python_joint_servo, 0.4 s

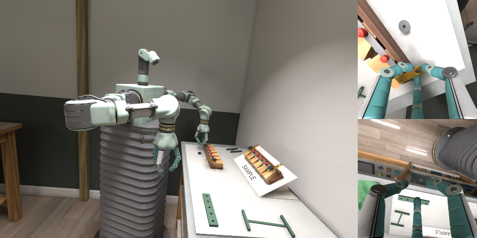R joints 94 79 -86 126 -124 117 94, 352 -383 198, 0 0 -100, -8 100 0, 44, tips 0 -30 147, 26 15 147, -26 15 147. L joints 90 79 -109 125 -127 88 -138, 337 392 70, -1 0 -100, -94 -34 1, 21, tips 0 18 146, 16 -10 146, -16 -9 146. Torso joints 435. Base. Camera 613 -1028 547, -31 93 -21, 94 34 9
right.servo_j([1.632, 1.373, -1.509, 2.207, -2.172, 2.039, 1.647])
right.gripper.move(0.044)
right.move_thumb(0.000, -0.030, 0.147)
right.move_index(0.026, 0.015, 0.147)
right.move_middle(-0.026, 0.015, 0.147)
left.servo_j([1.564, 1.382, -1.910, 2.190, -2.224, 1.540, -2.412])
left.gripper.move(0.021)
left.move_thumb(0.000, 0.018, 0.146)
left.move_index(0.016, -0.010, 0.146)
left.move_middle(-0.016, -0.009, 0.146)
torso.move(0.435)
base.move(0.000, 0.000, 0.000)

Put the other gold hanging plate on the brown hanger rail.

right.move_index(0.026, 0.014, 0.147)
right.move_middle(-0.026, 0.014, 0.147)
left.servo_j([1.535, 1.374, -1.918, 2.181, -2.236, 1.504, -2.393])
left.gripper.move(0.006)
left.move_thumb(0.000, 0.016, 0.145)
left.move_index(0.009, -0.007, 0.143)
left.move_middle(-0.010, -0.008, 0.144)
